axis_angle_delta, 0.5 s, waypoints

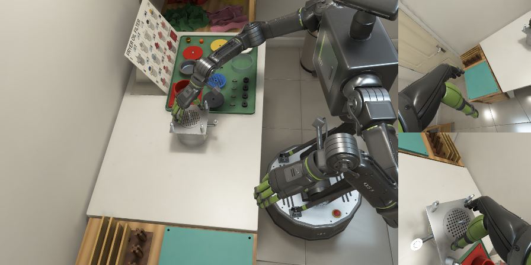R 598 -51 895, 1 1 -100, 87 49 1, 96, tips 15 -12 123, 21 102 125, 4 106 125, -13 107 122, -27 102 104. L 348 478 1217, 0 0 -100, -100 0 0, 96, tips 15 12 123, 21 -106 124, 4 -106 125, -13 -107 122, -28 -104 102. Base. Camera 501 878 2087, 4 -57 -82, -99 6 -9

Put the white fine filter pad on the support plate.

right position: -3.2 -5.7 6.3; rotation: -0.01 -0.01 -1.00 9.2; thumb: 0.0 0.0 0.0; index: 0.0 0.4 -0.2; middle: 0.0 0.0 0.0; ring: 0.0 0.0 0.0; little: -0.1 0.3 -0.2
left position: 0.0 0.0 0.0
base: 0.0 0.0 0.0
